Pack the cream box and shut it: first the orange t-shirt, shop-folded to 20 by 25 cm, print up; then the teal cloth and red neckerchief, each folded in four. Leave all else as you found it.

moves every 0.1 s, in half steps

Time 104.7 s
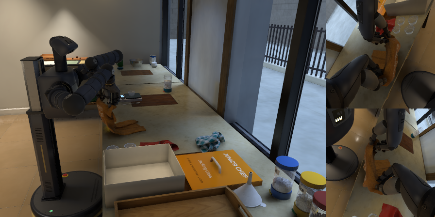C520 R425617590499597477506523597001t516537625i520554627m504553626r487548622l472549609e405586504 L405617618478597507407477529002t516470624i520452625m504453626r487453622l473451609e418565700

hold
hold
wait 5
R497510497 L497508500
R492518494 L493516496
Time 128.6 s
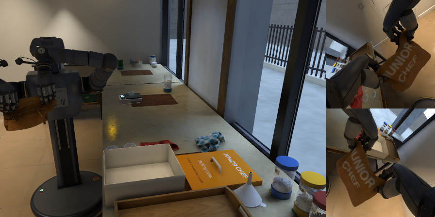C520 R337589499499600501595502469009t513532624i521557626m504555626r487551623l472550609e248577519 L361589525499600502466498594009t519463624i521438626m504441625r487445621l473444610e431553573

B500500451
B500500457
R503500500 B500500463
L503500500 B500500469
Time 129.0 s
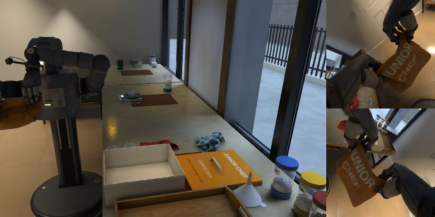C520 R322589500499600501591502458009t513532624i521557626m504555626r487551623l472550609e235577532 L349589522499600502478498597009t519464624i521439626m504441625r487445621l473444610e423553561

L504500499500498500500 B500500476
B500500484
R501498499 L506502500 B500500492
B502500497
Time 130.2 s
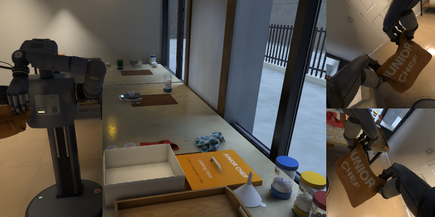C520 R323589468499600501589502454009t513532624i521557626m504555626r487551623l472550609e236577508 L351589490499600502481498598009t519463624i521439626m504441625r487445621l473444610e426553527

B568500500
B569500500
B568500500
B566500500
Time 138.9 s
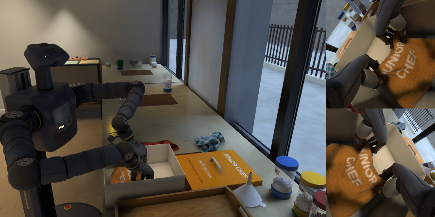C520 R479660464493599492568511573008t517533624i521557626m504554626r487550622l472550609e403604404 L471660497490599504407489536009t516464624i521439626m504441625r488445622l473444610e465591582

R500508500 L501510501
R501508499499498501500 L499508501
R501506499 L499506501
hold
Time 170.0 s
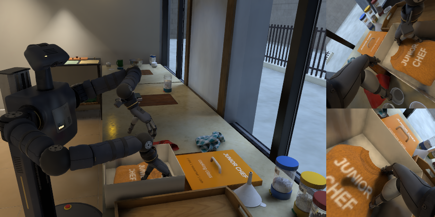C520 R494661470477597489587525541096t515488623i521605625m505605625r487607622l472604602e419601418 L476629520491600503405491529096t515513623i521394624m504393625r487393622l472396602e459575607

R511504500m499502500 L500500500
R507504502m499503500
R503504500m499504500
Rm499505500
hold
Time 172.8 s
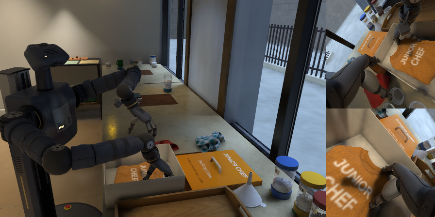C520 R496661470477597489588525541096t515488623i521605625m504607625r487607622l472604602e420601419 L476629520491600503405490529096t515513623i521394624m504393625r487393622l472396602e459575607

R500474500m500501500
R499468501499502501500m499498500
R491464508499506501500m500497500
R483468517499510501500
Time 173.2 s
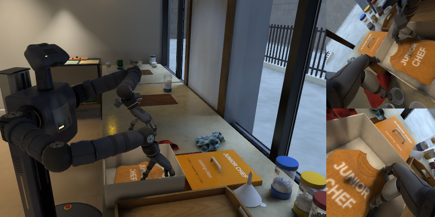C520 R495654471476597489588526539096t515488623i521605625m504608625r487607622l472604602e420598419 L476629520491600503405490529096t515513623i521394624m504393625r487393622l472396602e459575607

R472474526500514503500
R462478533500514503500
R458484537500512503500
R458490534499510501500e497482497
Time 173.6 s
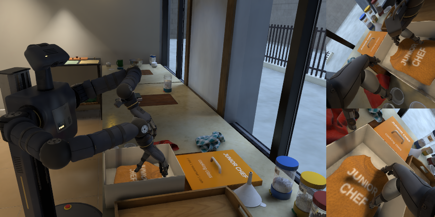C520 R488650477474596491591528531096t515488623i521605625m504607625r487607622l472604602e420595419 L476629520491600503405490529096t515513623i521394624m504393625r487393622l472396602e459575607

R461498529499506501500
R466502522
R473506518
R481504512
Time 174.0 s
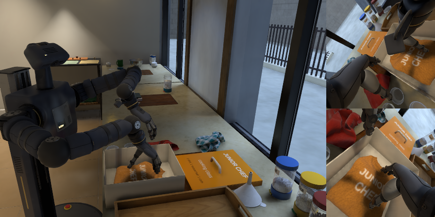C520 R481650482473596492592528528096t515488623i521605625m504607625r487607622l472604602e419594418 L476629520491600503405490529096t515513623i521394624m504393625r487393622l472396602e459574607

R490502507
hold
R500500500
R500500500
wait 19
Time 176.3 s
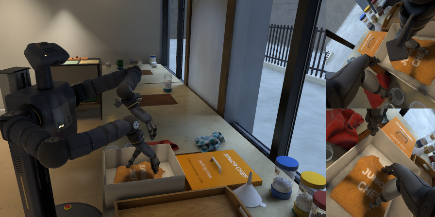C520 R479650483473596492592528528096t515488623i521605625m504607625r487607622l472604602e419594418 L476629520491600503405490529096t515513623i521394624m504393625r487393622l472396602e459574607

R500506500e500512500 Le499512501
R500512500
R499518501
R499522501
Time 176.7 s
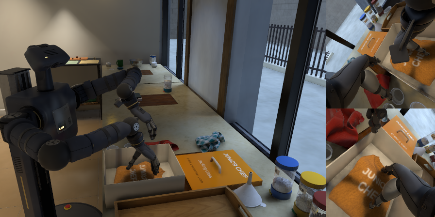C520 R479653483473596492592528528096t515488623i521605625m504607625r487607622l472604602e419596418 L476629520491600503405491529096t515513623i521394624m504393625r487393622l472396602e458576607

R499530501
R500528500
R500522500
R500516500
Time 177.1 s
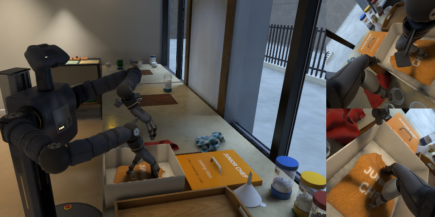C520 R479658483473596492592528528096t515488623i521605625m504607625r487607622l472604602e419599418 L476629520491600503405490529096t515513623i521394624m504393625r487393622l472396602e459576607

hold
hold
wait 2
R500504500
R500506500
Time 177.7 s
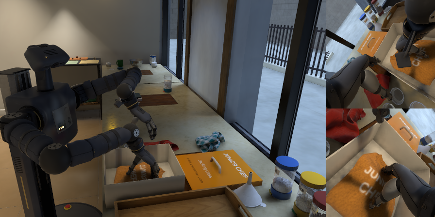C520 R479659483473596492592528528096t515488623i521605625m504607625r487607622l472604602e419600418 L476629520491600503405490529096t515513623i521394624m504393625r487393622l472396602e459576607

R499506501
R500504500
R500504500
R500504500
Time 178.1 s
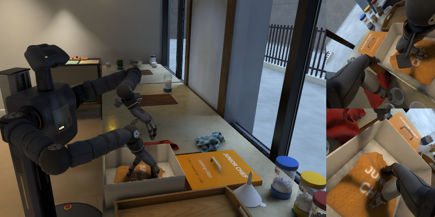C520 R479660483473596492592528528096t515488623i521605625m504607625r487607622l472604602e419600418 L476629520491600503405490529096t515513623i521394624m504393625r487393622l472396602e459576607

hold
R500502500
Rm499500500
R500504500
R503504500
R507504502
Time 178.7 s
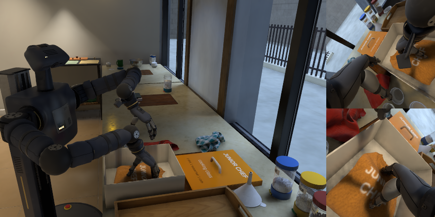C520 R480661484473596492592528528096t515488623i521605625m504605625r487606622l472604602e419601418 L476629520491600503405490529096t515513623i521394624m504393625r487393622l472396602e459576607

R511504503
R514502503
R514504503m500503500
R514504503m500504500
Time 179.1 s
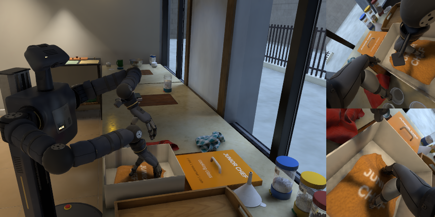C520 R482661484473596492592528528096t515488623i521605625m504603625r487606622l472604602e420601420 L476629520491600503405490529096t515513623i521394624m504393625r487393622l472396602e459576607

R514504503500500500500
R513504502m500505500
R511506500m500506500
R507506502
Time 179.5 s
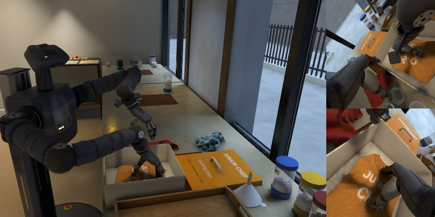C520 R485661485474596492592527528096t515488623i521605625m504604626r487606622l472604602e422601421 L476629520491600503405491529096t515513623i521394624m504393625r487393622l472396602e459576607

Rm500507499
hold
Rm501507499
Rm501507499
hold
Rm501507499
hold
Rm500507499
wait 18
Rm500505499
hold
hold
hold
hold
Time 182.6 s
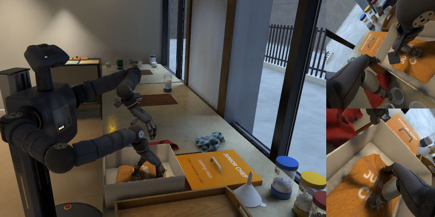C520 R485661485474596492592527528096t515488623i521605625m504609625r487606622l472604602e422601421 L476629520491600503405491529096t515513623i521394624m504393625r487393622l472396602e459576607

Rm500504499
hold
Rm500502500
Ri500502499
Rm500501500
Rm500501500
Ri500504499
Rm500500501
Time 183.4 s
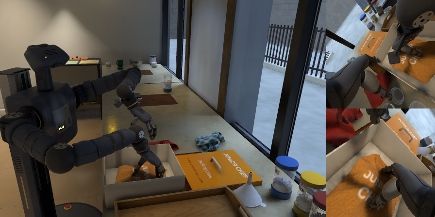C520 R485661485474596492592527528096t515488623i521604625m504608625r487606622l472604602e422601421 L476629520491600503405490529096t515513623i521394624m504393625r487393622l472396602e459576607

Ri500505498
hold
Ri500499500m501499501
Ri500498501
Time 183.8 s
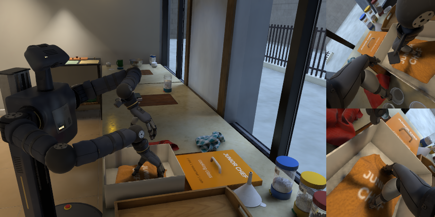C520 R485661485474596492592527528096t515488623i521608623m504608625r487606622l472604602e422601421 L476629520491600503405490529096t515513623i521394624m504393625r487393622l472396602e459576607

hold
Rm500499500
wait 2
Rm500498500
hold
Rm500498501
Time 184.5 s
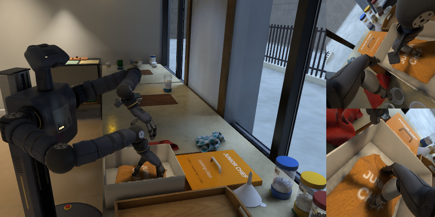C520 R485661485474596492592527528096t515488623i521606624m504607625r487606622l472604602e422601421 L476629520491600503405490529096t515513623i521394624m504393625r487393622l472396602e459576607

hold
hold
hold
hold
hold
R499504499
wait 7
Rm501500500
hold
hold
hold
hold
hold
Rm500500501
hold
hold
hold
hold
Rm499500500
hold
hold
hold
hold
hold
Rm500500499
hold
hold
hold
Rm500500501
hold
hold
Rm500500501
hold
hold
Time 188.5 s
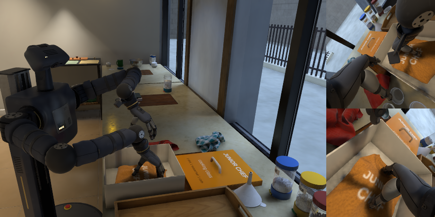C520 R485661485474596492592527528096t515488623i521606624m504606625r487606622l472604602e422601421 L476629520491600503405490529096t515513623i521394624m504393625r487393622l472396602e459576607

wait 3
R499490499 L504500507
R499474499 L512498516
R501454501 L521496527
R500442500500502500500t500502501i500497501m500497500r500498500l500498501 L527496535499500499500t500497501i500502501m500503501r500503500l500501501
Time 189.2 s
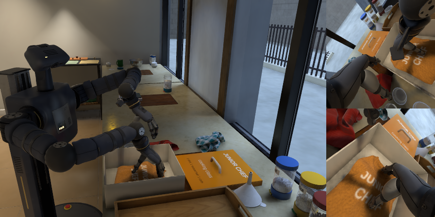C520 R485658485474596492592528528096t515488623i521606624m504607626r487606622l472604602e422599421 L478629522491600503405490529096t515513623i521394624m504393625r487393622l472396602e458577610

R500438497502502496500t500505501m500498500r500494500l500496502 L536498543497498494500
R502438493503504492500t500503501m500497500r500497500l500498501 L546502548496496487500t500495501i500505501m500505500r500504500l500503501e482508548
R503442486504506490500t500503501i500497501m500500499r500497500l500499501 L555504552496494484500t500494502i500505501m500501500r500503500l500502501
R505446482503506489500t500506502i500495501m500499500r500497500l501498501 L560506554496494484500t500490502i500506501m500501500r500505500l500503502
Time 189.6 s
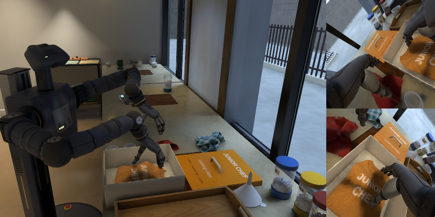C520 R485643483478597494594522526096t515492624i521603625m504604626r487602622l472602604e420594419 L488629533498600501404498527094t515507624i521399625m504398625r487398622l472399604e454579620

R506450478503504489500t500503500i500496500m500498500l500501500e481474483 L562510554496494484500t500498500i500501500l500501501
R508454476503504489500t500503500i500496500m500495500r500495500l500498501e481478483 L564512552496494484500t500496501i500502501m500502500r500505500l501504502
R508460473502506490500t500501499i500497499 L564512552496494484500t500502499i500502500m500503500r500503500l500501500
R509466472502506490500t500503500i500496500m500495500r500495500l500496502 L564512550495494483500t500498500i500503500m500508500r500505500l500503501
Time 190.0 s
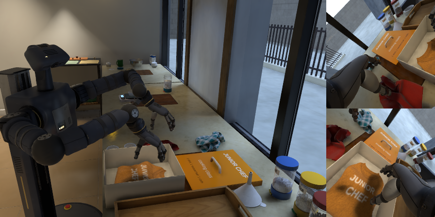C520 R487633478486599497596514522087t515496625i521597626m504600625r487597622l472598605e416590415 L502631544510600498403510522087t515503625i521402626m504399625r487403622l472402606e450584629

R511470468503506492500t500504500i500496500m500495500l500496502 L561518547495494483500t500499499i500502499m500505500l500501500
R512472466503506492500t500504500i500495500m500495500r500495500l500495502 L558522544498494483500t499498499i500502499m500505500r500505500l500505503
R515474464502506490500t500504500m500495500r500496500 L558528541498494483500t499498500i500503500m500505500r500504500l500505503e490520518
R518476461500506492500t499503500i500496500m500495500r500495500l500496501 L557530540498494483500t500496500i500505500r500505500l500506503e493520513
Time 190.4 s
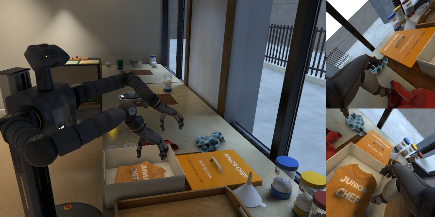C520 R490627471493600499598507518077t516501625i521591625m504594625r487592622l472593608e412589412 L516635554522598496404522518080t515501624i521406625m504406625r487408622l472405607e447589634

R518480461502508493500t499504500i500497500m500495500l500497501 L554532537496494484500t500495500i500505500m500505500e494522511
R518486464502506493500i500496500m500495500r500497500l500497501 L550532532498494486500t500497500i500504500m500505500r500503500l501504501
R513492471500504494500t500503500m500496500r500498500 L538528525497496489500t500497500i500504500m500505500r500502500
R509496478500504497500t500499500i500499500m500499500 L526518516497498491500t500499500i500501500m500500499l500501500
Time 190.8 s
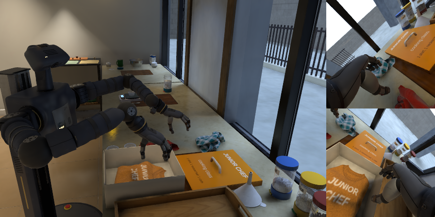C520 R494624465498600500599502514069t515504625i521588625m504589625r488588622l472590609e409589410 L526641560530595496406531514071t515496625i521411625m504411625r487412622l473411609e447594635

R505498487t501505500i500497500m500499500 L514508509t500494500i500503500m500501500
Rt500502500i500499500m500499500 Lt500498500i500501500m500501500
Rt500504500i500498500 Lt500497500i500502500
Rt500510500i500495500m500496500 Lt500491500i500506500m500504500
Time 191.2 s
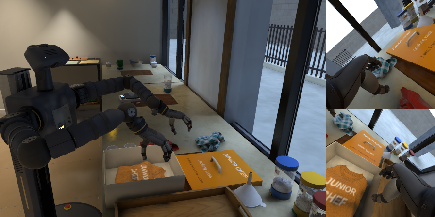C520 R495624462498600500599502513064t515508625i521585625m504587625r488587622l472589609e409589409 L528643562533594495407533513064t515493625i521414625m504413625r488413622l472411609e446595636

Rt500500499i500501500m500499500 L501500499t500501500i500500499m499500500
Rt500498500 L512500492500498500500t500501500i500499500
L523498486501498501500i500498500m500499500r500501500l500501500
Rm500501500 L539498480501496504500m500501500
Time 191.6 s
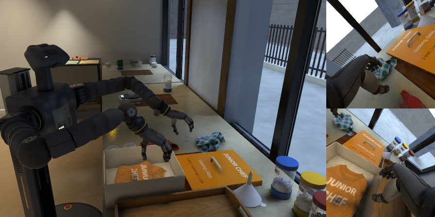C520 R495624462498600500599502513064t515507625i521586625m504586625r488587622l472589609e409589409 L532643560532595496406533512063t515492625i521414625m504414625r488413622l472412609e448595633

L550498474501496507500t500499500i500502500m501502500r500502500l500502500
L557500470501496507500t500496500i500503500m500501500r500502500e535492444
L560498470501494507500t500498500i500502500m500502500r500503500l500502500e537486434
L562498472503494509500t500498500i500502500r500502500e536492430
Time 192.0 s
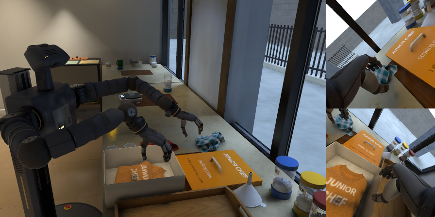C520 R495624462498600500599502513064t515507625i521586625m504586625r488587622l472589609e409589409 L542643554527596497404527509059t515490625i521417625m504415625r488415622l472413609e456593622

L560498473501494510500t500493500i500505500m500504500r500502500l500502500e531500431
R500498500 L559502475500494508500t500498500i500502500m500501500l500501500e529500429
L557506476501494507500t500492499i500504500m500503500e524506427
L560520476501494507500t500503500i500498500m500499500e522522421
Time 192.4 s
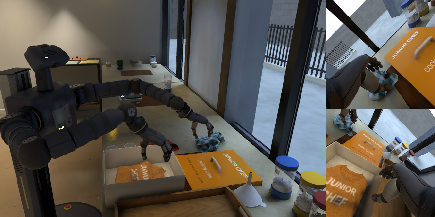C520 R495623462498600500599502513064t515507625i521586625m504586625r488587622l472589609e409589409 L556644548520598499402520505050t515484624i521420625m504418625r488417622l472415609e462593606

L559536477501496507500e520532414
L544552485501496507500t500505500m500499500e512536425
L526558492500496506500e507532446
L511558497
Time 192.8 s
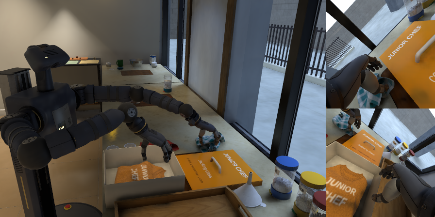C520 R495624462498600500599502513064t515507625i521586625m504586625r488587622l472589609e409589409 L564655545514599500401514502056t515488624i521418625m504417625r488417622l472415609e465600590

L503552500
L500544503
L500534500
L500518500
